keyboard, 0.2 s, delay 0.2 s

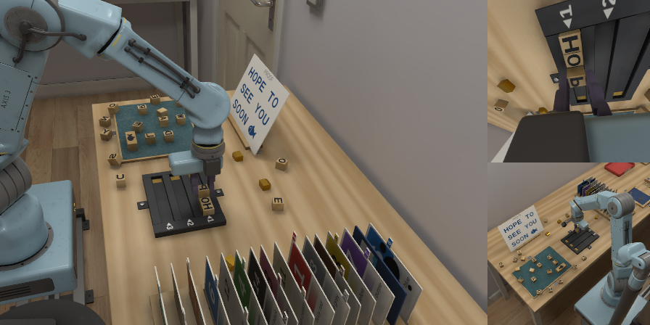R -48 594 747, 0 100 0, -95 0 -31, 23. Camera 632, 3 58 82, 100 -5 0

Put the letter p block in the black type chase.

> d1 f4 s2 x6
